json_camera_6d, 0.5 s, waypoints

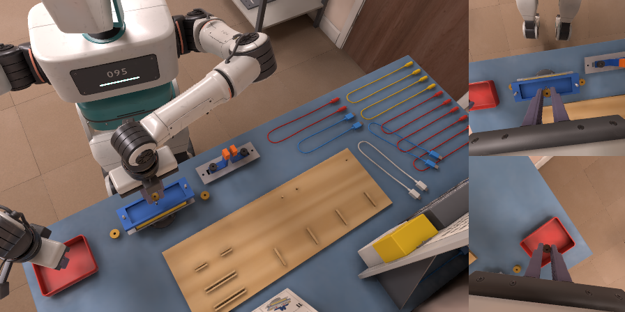R -412 246 796, -8 45 89, -97 -25 4, 18. L -194 96 827, -7 45 89, 86 -43 28, 18. Base. Camera 923, 8 -45 -89
{"right": {"position": [-0.412, 0.246, 0.796], "rotation": [-0.241, 0.858, -0.454, -0.967, -0.250, 0.041], "gripper": 0.018}, "left": {"position": [-0.194, 0.096, 0.827], "rotation": [-0.509, -0.782, 0.359, 0.858, -0.428, 0.285], "gripper": 0.018}, "base": [0.000, 0.000, 0.000]}

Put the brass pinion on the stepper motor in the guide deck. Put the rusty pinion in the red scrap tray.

{"right": {"position": [-0.412, 0.246, 0.796], "rotation": [-0.241, 0.858, -0.454, -0.967, -0.250, 0.041], "gripper": 0.010}, "left": {"position": [-0.197, 0.106, 0.845], "rotation": [-0.510, -0.781, 0.360, 0.857, -0.426, 0.288], "gripper": 0.010}, "base": [0.000, 0.000, 0.000]}
